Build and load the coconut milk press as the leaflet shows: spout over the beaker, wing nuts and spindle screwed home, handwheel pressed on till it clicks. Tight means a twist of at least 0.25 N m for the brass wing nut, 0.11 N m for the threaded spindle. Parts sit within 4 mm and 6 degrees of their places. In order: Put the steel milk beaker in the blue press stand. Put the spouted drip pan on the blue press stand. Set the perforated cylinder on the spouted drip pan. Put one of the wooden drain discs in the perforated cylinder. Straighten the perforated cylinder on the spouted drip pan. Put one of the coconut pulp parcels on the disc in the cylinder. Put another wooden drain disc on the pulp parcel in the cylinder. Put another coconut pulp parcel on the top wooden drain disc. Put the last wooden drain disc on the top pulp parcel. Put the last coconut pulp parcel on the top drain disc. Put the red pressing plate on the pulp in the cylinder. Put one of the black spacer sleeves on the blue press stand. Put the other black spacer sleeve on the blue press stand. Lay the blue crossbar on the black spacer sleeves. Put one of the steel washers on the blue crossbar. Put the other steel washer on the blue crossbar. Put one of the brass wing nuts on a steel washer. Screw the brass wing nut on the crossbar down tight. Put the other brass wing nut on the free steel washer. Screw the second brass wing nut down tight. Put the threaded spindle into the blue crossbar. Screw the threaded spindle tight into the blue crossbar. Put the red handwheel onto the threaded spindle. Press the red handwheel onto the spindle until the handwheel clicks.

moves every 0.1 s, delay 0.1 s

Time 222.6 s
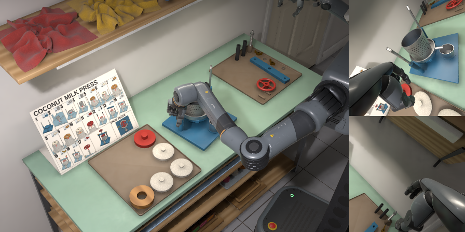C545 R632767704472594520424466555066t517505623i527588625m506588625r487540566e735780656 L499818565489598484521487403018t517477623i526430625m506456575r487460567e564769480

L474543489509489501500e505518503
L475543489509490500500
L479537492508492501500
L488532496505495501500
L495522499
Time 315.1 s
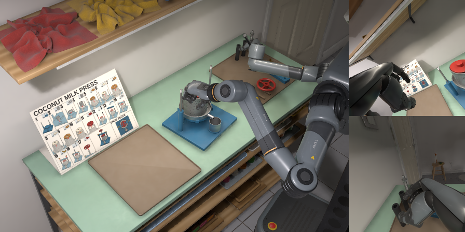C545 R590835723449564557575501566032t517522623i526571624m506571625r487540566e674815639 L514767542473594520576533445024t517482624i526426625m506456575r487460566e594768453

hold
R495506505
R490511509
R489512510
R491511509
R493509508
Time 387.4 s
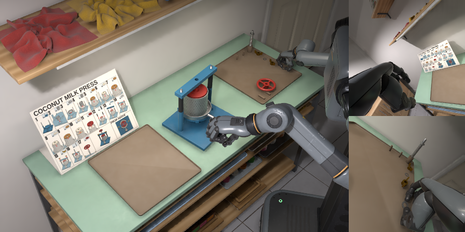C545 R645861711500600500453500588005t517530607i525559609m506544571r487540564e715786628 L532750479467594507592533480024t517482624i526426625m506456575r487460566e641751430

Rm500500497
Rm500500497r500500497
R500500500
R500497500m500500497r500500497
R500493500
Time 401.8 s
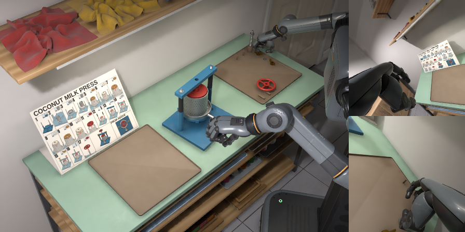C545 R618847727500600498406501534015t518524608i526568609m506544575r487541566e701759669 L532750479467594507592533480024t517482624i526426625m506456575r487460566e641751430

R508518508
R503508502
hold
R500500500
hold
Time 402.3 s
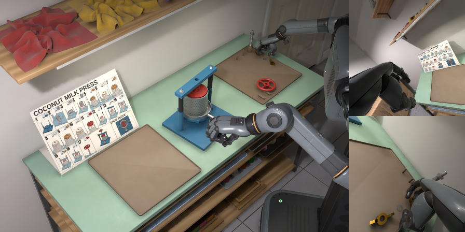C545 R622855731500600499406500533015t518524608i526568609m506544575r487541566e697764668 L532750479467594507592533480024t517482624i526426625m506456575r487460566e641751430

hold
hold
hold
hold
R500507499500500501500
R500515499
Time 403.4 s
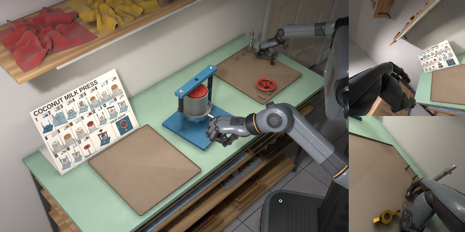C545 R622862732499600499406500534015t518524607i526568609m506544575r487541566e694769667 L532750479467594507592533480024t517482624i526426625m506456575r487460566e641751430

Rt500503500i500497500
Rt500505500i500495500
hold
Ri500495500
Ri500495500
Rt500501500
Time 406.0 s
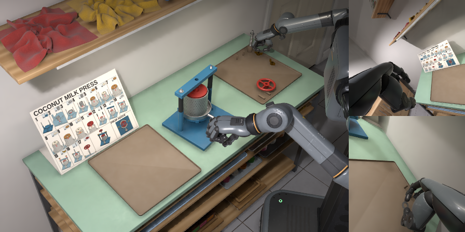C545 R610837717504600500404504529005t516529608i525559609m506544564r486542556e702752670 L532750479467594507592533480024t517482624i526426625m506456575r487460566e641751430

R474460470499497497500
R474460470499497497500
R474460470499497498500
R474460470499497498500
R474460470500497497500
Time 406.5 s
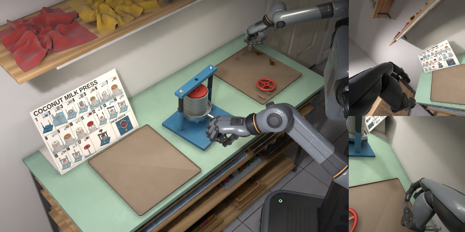C545 R598817703508600500403508524005t516529608i525559609m506544564r486542556e701745673 L532750479467594507592533480024t517482624i526426625m506456575r487460566e641751430

R473460469500497497500
R473460469500497497500
R473462468499497497500t503509496m500501499
R470467465499497497500e471473511
R468474464500497497500e464463509
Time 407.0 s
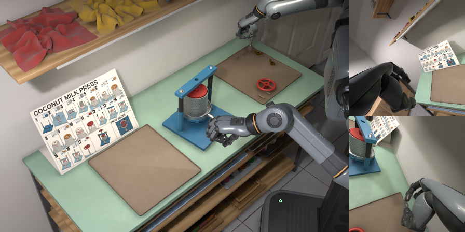C545 R583796686514599500403513519006t516529608i525559609m506544563r486542556e692737678 L532750479467594507592533480024t517482624i526426625m506456575r487460566e641751430

R474484470500497498500e468463505
R480492477e475468501
R485495484e484503503
R486496484500499499500e486537506
R481498477499498499500e479550506 Le500500500
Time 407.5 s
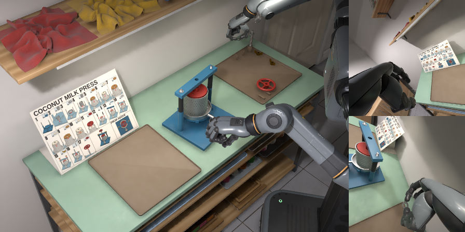C545 R571790672518598501403517515006t517529608i525559609m506545563r486542556e676729681 L532750479467594507592533480024t517482624i526426625m506456575r487460566e641751430

R472500468499497498500e464549502
R465500460500497498500e453542498
R461499455501497498500
R462498455501497498500
R463499455500497498500
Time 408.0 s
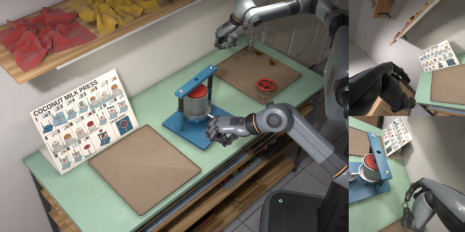C545 R553789651522598502403522510006t517529608i525559609m506545563r486542556e651749680 L532750479468594507592533480024t517482624i526426625m506456575r487460566e641751430

R464500457500497498500
R466501460500497498500
R472505467
R483513479500499499500
R494516492
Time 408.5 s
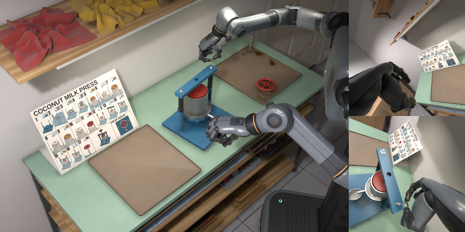C545 R537792632526597503404526506006t517529608i525559609m506545563r486542556e629756670 L531750479468594507592533481024t517482624i526426625m506456575r487460566e641751430

R500510499 L501499502
R501503502500500501500
R500500501
R499500499 L500500499
Rt504509496
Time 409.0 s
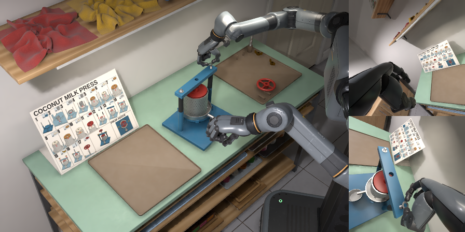C545 R537795633526597504403525506006t517529608i525559609m506545563r486542556e629757669 L532750479467594507592533480024t517482624i526426625m506456575r487460566e641750430

hold
L501500500
hold
L500500500
hold
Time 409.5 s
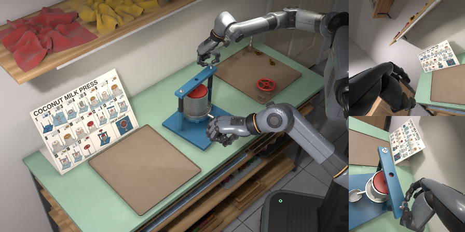C545 R537795632525597503403525506006t518529608i525559609m506545563r486542556e629757669 L532750479467594507592533480024t517482624i526426625m506456575r487460566e641751430

hold
R501501501500500498500
R502502501501500497500
R501503501
R501504500500500499500
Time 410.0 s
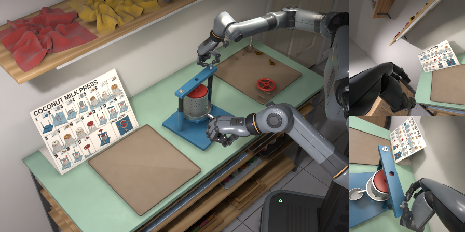C545 R538795633528596504404528506006t518529608i525559609m506545563r486542556e628757669 L532750479467594507592533480024t517482624i526426625m506456575r487460566e641751430

R501504500
R502503500
hold
R502500501
R502501501
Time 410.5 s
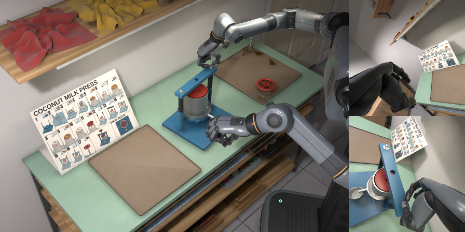C545 R538797633529596504404528506006t518529608i525559609m506545563r486542556e629758669 L532750479467594507592533480024t517482624i526426625m506456575r487460566e641751430

R502501500500500501500
R502502500499500506500
R502502500498500511500
R502501500498500514500
R502501500497500515500
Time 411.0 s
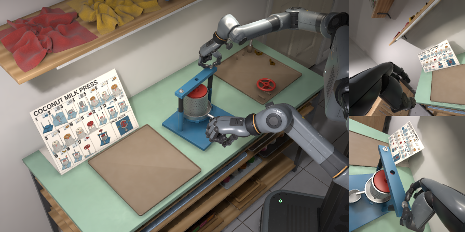C545 R538798633515599502401515506006t518529608i525559609m506545563r486542556e635760671 L532750479468594507592533480024t517482624i526426625m506456575r487460566e641751430

R501501500498500510500
hold
hold
hold
hold
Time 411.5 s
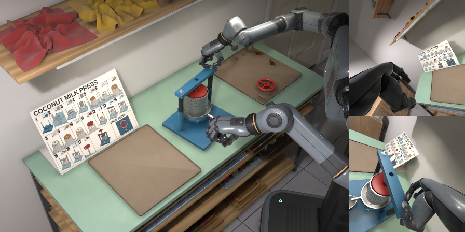C545 R538798633507600500400507506006t518529608i525559609m506545563r486542556e640761673 L532750479468594507592533480024t517482624i526426625m506456575r487460566e641751430

hold
R500500500
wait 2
R500502500499500502500
R501503501498500504500
R501502501499500504500
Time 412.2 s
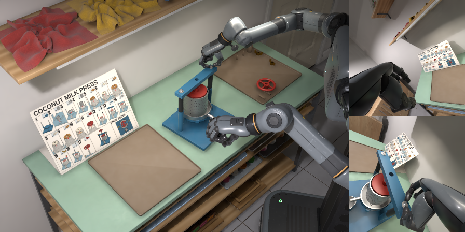C545 R538799633504600499400504506006t518529608i525559609m506545563r486542556e641762673 L532750479468594507592533480024t517482624i526426625m506456575r487460566e641751430

R500501500
hold
hold
Rt501508497i499493497
Rt501504499i500497499
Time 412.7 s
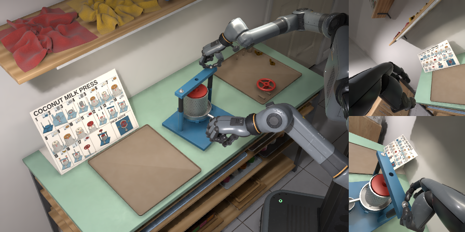C545 R538799633502600499400502506006t518529608i525559609m506545563r486542556e642762673 L532750479468594507592533480024t517482624i526426625m506456575r487460566e641751430

Rt500499500i500501500
hold
Rt500497500i500502500
Rt500496500i501505500m500500502r500499502
Rt500495500i501508500m500500506r500499505
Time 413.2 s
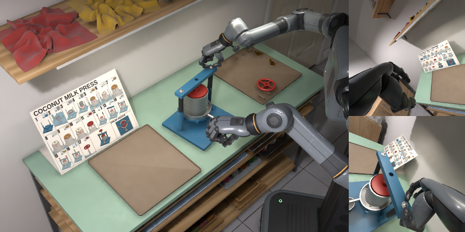C545 R538799633502600499400502506009t518528608i525561609m506545563r486542556e642762673 L532750479467594507592533480024t517482624i526426625m506456575r487460566e641751430

Rt499497500r500499505
Rm500500506r500499506
Rm500500505r500499505
Rm500499505r500499504
Rm500499504r500500503
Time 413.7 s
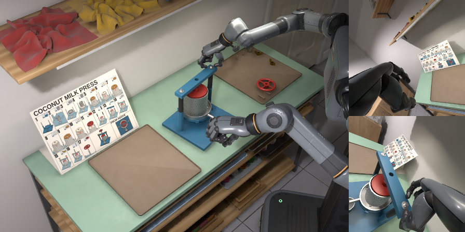C545 R538799633502600499400502506016t517524608i526568609m506544572r487540565e642762673 L532750479467594507592533480024t517482624i526426625m506456575r487460566e641751430

hold
hold
R500493500
R500486500
R500481500
R501480500e497490503
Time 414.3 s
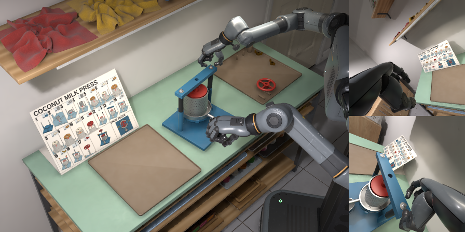C545 R538796633502600499400502506015t517524608i526568609m506544575r487540567e642761673 L532750479468594507592533480024t517482624i526426625m506456575r487460566e641751430

R501487500e498491503
R500495500
hold
hold
hold
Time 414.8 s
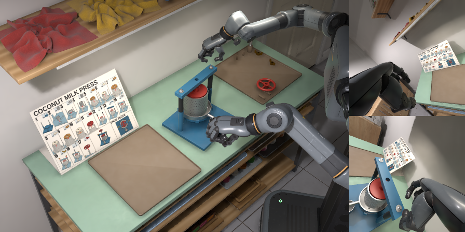C545 R538791633502600499400502506015t517524608i526568609m506544575r487540567e641758674 L532750479468594507592533480024t517482624i526426625m506456575r487460566e641751430

Rt500498503i500504505m500500504
Rt499488512i501516514m500505522
Rt500476516i502529515m500528543
Rt500470511i502529508m500553544
Rt501475503i502521500m500556527
Rm500535507
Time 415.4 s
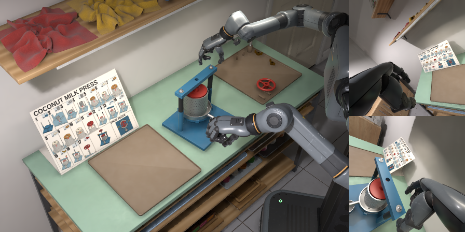C545 R538791633502600499400502506075t517498624i528599625m506579623r487540567e641758674 L532750479467594507592533480024t517482624i526426625m506456575r487460566e641751430

Rt500493499m500518500
hold
hold
R513500512500498500500t500504501i500497501m500499500
R526500525500496500500t500513502i499489502m500493500
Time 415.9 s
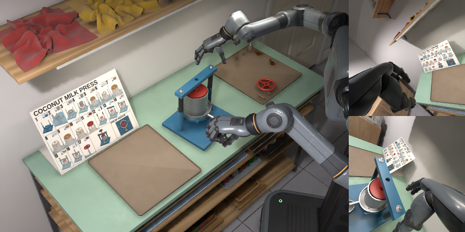C545 R539791633502600499400502505096t517488622i529606623m506607625r487540567e643757675 L532750479468594507592533480024t517482624i526426625m506456575r487460566e641751430

R536500535500495500500t500517501i498484501m500489499
R540500538499495500500t500514501m500489500
R542500539499495500500t500511500i499490500m500488500
R541499538500494500500t500511500i499489500m500488500
R538499535501494500500t500514500i499488500m500488500e546467499
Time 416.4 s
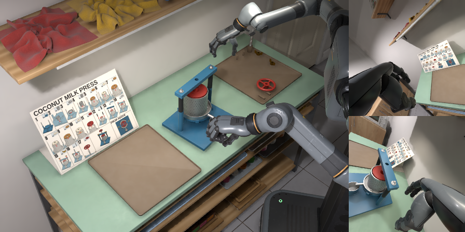C545 R559791652501600498400501496066t517507624i527588625m506591625r487540567e671740682 L532750479467594507592533480024t517482624i526426625m506456575r487460566e641751430

R536500533500494500500t499512500i499489500m500488500e542493494
R538503536500495499500t500509500m500488500e544514490
R540505539500495499500t500501500i500495500m500489500
R541510540500494499500t500502500i500496500m500495500
R540518538500494499500t500500499i500498500m500499500
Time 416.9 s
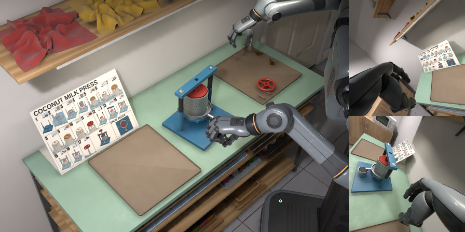C545 R577791669501600499401501486037t517521624i526575625m506575625r487540567e690742678 L532750479467594507592533480024t517482624i526426625m506456575r487460566e641750430

R537525536500494500500t501512498i499493499m500496499r500500498
R535531534500494500500t500502500i500499500m500498500r500499500
R533535532500495499500t500508499i500495499m500495499r500500499
R532537531500495499500t499496500i500502500m500501500r500500501
R532538530500494500500t500496500
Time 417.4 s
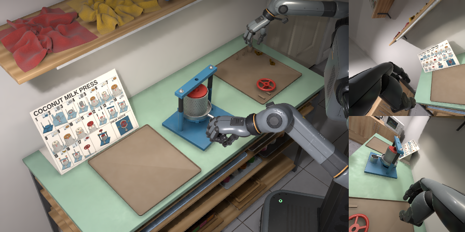C545 R596805687500600499403500475027t517526623i526569624m506570624r487540566e704751669 L532750479468594507592533480024t517482624i526426625m506456575r487460566e641750430

R532537529500494500500t500495501
R531536529501494500500
R531537530501494500500
R531537530500494500500
R531537530500494500500
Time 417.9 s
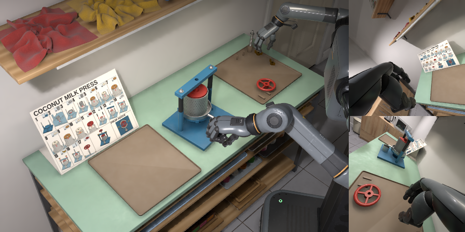C545 R615827705499600499407499464032t517522624i526571624m506571624r487540567e705761665 L532750479467594507592533480024t517482624i526426625m506456575r487460566e641750430

R530536529501495500500
R530535528501495499500
R523532521500496499500
R512528511500497500500e486509503
R505519504
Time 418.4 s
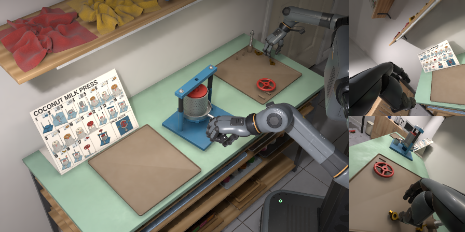C545 R629845718499600498410498456032t517522624i526571624m506571624r487540567e697768666 L532750479467594507592533480024t517482624i526426625m506456575r487460566e641750430

hold
R500500500
hold
hold
hold
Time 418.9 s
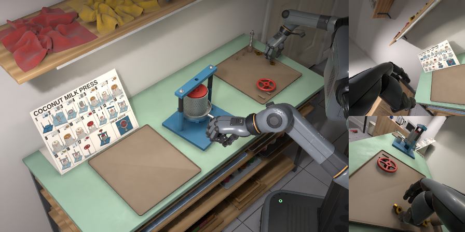C545 R630849719499600499411499455032t517522624i526571624m506571624r487540567e696768666 L532750479467594507592533480024t517482624i526426625m506456575r487460566e641751430

hold
hold
R500507500
R500514500
R499516500500501500500
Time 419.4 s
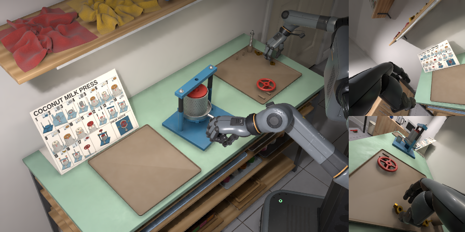C545 R630852719499600499411499455032t517522624i526571624m506571624r487540567e694770666 L532750479467594507592533480024t517482624i526426625m506456575r487460566e641751430

R499513501
R500512500
R501511499
R500507499
hold
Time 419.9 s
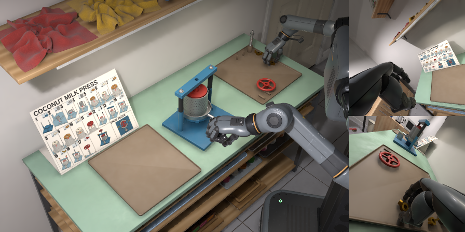C545 R630857719499600499410499456032t517522624i526571624m506571624r487540567e692772665 L532750479467594507592533480024t517482624i526426625m506456575r487460566e641751430

hold
Rt500504500i500498500m500498500
Rt500506500i500496500m500496500
Rt500506500
Rt500506499i500496500m500496500
Rt500506499i500496500m500496500
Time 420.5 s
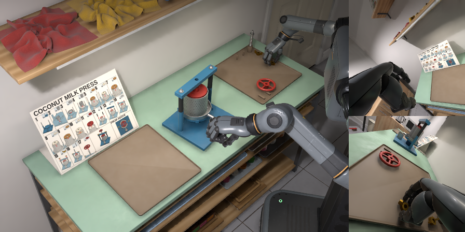C545 R630857719500600499410499456025t517526624i525567624m506567624r487540567e692772665 L532750479467594507592533480024t517482624i526426625m506456575r487460566e641751430

Ri500496500m500496500
Rt500504500i500496500m500496500
Rt500504500i500496500m500496500
Rt500504500i500496500m500496500
Rt500505500i500499500m500496500
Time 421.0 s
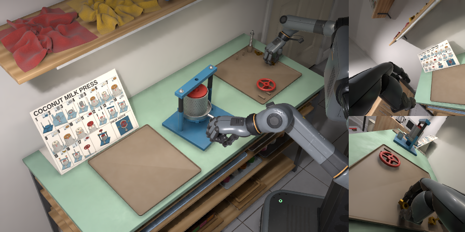C545 R630857719499600499410499456016t517529624i525562625m506562624r487540567e692772665 L532750479467594507592533480024t517482624i526426625m506456575r487460566e641751430

Rt500501500i500501500m500496500
Rt501504499i500498500m500499500
Rt501510497i500494498m500498498r500500498
Rt502516495i499492498m500495497r500500497
Rt502517495i499492497m500494497
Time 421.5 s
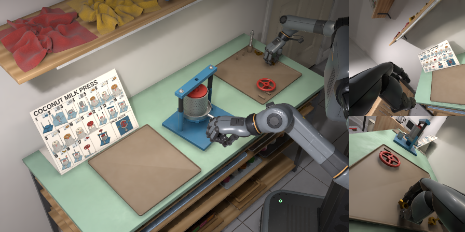C545 R630857719499600499410499456013t517531623i525561625m506560624r487540565e692772665 L532750479467594507592533480024t517482624i526426625m506456575r487460566e641751430

Rr500500497
Rr500500497
hold
Rr500500497
R500501500
R500497500
